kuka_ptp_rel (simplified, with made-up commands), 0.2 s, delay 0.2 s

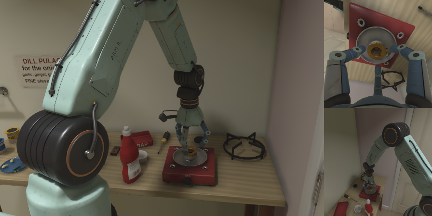R joints 16 30 111 4 32 -14, 429 -127 102, 0 0 -100, 100 -9 0, 65, tips 0 -41 146, 36 20 146, -35 20 146. Torso joints 286. Base. Camera -361 -308 598, 87 30 -40, 31 -95 -5

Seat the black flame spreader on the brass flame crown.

PTP_REL {A1 -1.08, A2 4.63, A3 -8.89, A4 -0.18, A5 3.96, A6 -2.24}
GRIP(65.8)
